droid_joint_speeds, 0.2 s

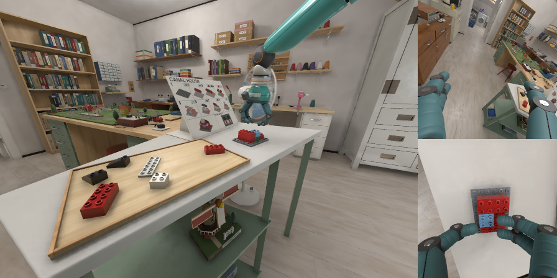R joints -25 123 12 84 122 -55 3, 426 -584 76, 6 -6 -100, 99 -12 7, 29, tips 0 -24 130, 12 22 131, -12 22 131. L joints 1 62 131 144 -55 115 -34, 155 417 380, 93 1 -37, 15 -92 37, 126, tips 0 75 145, 12 -74 147, -12 -74 147. Torso joints 426. Base. Head -45 19. Camera 167 -66 203, 67 -67 -32, -71 -71 0

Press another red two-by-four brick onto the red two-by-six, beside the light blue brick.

[1.09, -0.66, -0.32, 0.67, -1.32, -0.26, 0.97, 0.77, 0.000, 0.000, 0.000, 0.000, 0.000, 0.000, 0.000, 0.000, 0.000, -0.01, 0.01, 0.03, -0.01, 0.02, 0.01, 0.01, 0.00, 0.000, 0.000, 0.000, 0.000, 0.000, 0.000, 0.000, 0.000, 0.000, -0.001, 0.000, 0.000, 0.00, 0.00, 0.00]
